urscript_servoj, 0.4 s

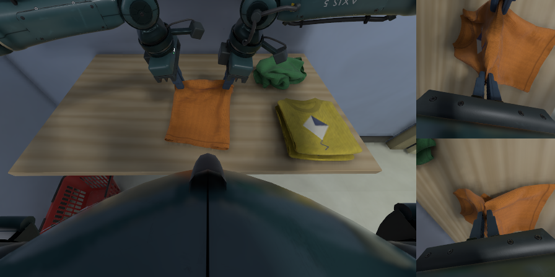R joints 113 28 -110 101 -83 64 -18, 498 -54 894, 27 17 -95, -96 3 -27, 8. L joints 98 35 -91 103 87 -77 -25, 498 80 895, 27 -18 -95, -96 4 -28, 7. Torso joints 265. Base. Head 0 55. Camera 101 0 1182, 57 0 -82, 0 -100 0
servoj([1.9736, 0.4821, -1.9139, 1.7598, -1.4472, 1.1094, -0.3168]) # right
rq_move(237) # right
servoj([1.7169, 0.6051, -1.5905, 1.7970, 1.5165, -1.3354, -0.4276]) # left
rq_move(239) # left
set_torso([0.265])
set_base([0.000, 0.000, 0.0000])
set_head([-0.0015, 0.9608])

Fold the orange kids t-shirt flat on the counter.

servoj([2.0579, 0.5101, -1.8975, 1.8067, -1.4406, 1.1307, -0.3050]) # right
rq_move(241) # right
servoj([1.7776, 0.6155, -1.5504, 1.8409, 1.5228, -1.3709, -0.3867]) # left
rq_move(242) # left
set_torso([0.266])
set_base([0.000, 0.000, 0.0001])
